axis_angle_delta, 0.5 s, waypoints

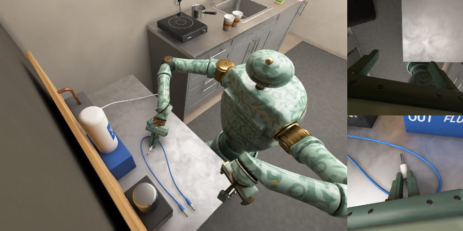R 606 -109 16, 55 45 -70, 64 -77 0, 11. L 429 267 196, -12 0 -99, 0 -100 0, 110. Base. Camera 715 324 869, -28 -53 -80, -89 45 2

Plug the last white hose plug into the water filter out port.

right position: 1.0 0.2 6.1; rotation: -0.01 0.04 -1.00 12.0; gripper: 0.0
left position: 0.0 0.0 0.0
base: 0.0 0.0 0.0
